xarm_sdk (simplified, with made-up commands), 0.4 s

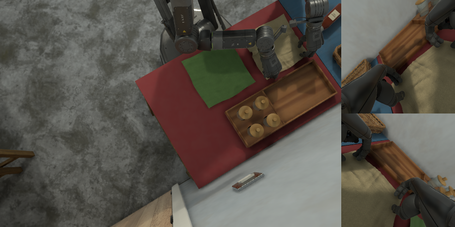R 437 -48 799, -3 0 -100, 100 -2 -3, 22, tips 15 29 124, 24 66 125, 6 66 125, -10 40 66, -22 39 60. L 471 137 800, -3 1 -100, -94 33 4, 22, tips 15 -29 124, 24 -66 126, 6 -65 125, -10 -40 66, -22 -39 60. Base. Camera 454 -646 2057, -12 11 -99, 66 75 0
right.set_servo_cartesian([437.2, -48.1, 799.5, -178.0, 0.1, 88.7])
right.set_gripper_position(193)
right.move_thumb(14.8, 29.3, 124.5)
right.move_index(23.7, 66.4, 125.4)
right.move_middle(5.6, 65.7, 125.4)
right.move_ring(-9.8, 40.1, 65.8)
right.move_little(-21.5, 38.8, 59.7)
left.set_servo_cartesian([471.3, 137.1, 800.1, 178.0, 0.1, -109.4])
left.set_gripper_position(195)
left.move_thumb(15.1, -28.7, 124.2)
left.move_index(24.2, -66.3, 125.8)
left.move_middle(6.5, -65.0, 125.4)
left.move_ring(-9.7, -40.0, 65.7)
left.move_little(-21.7, -38.9, 59.5)
base.move(0.0, 0.0, 0.0)

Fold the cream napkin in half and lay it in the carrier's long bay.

right.set_servo_cartesian([399.7, -40.5, 828.2, -179.8, 0.0, 88.7])
right.set_gripper_position(598)
right.move_thumb(14.8, 5.7, 124.5)
right.move_index(23.9, 88.8, 125.5)
right.move_middle(6.4, 89.1, 125.5)
right.move_ring(-9.8, 40.2, 65.3)
right.move_little(-21.2, 38.8, 59.0)
left.set_servo_cartesian([433.8, 145.1, 828.6, 180.0, -0.1, -109.4])
left.set_gripper_position(599)
left.move_thumb(15.1, -5.1, 124.3)
left.move_index(23.8, -88.5, 125.6)
left.move_middle(6.5, -88.4, 125.5)
left.move_ring(-9.8, -40.4, 65.4)
left.move_little(-21.6, -38.8, 59.6)
base.move(0.2, 0.0, 0.0)
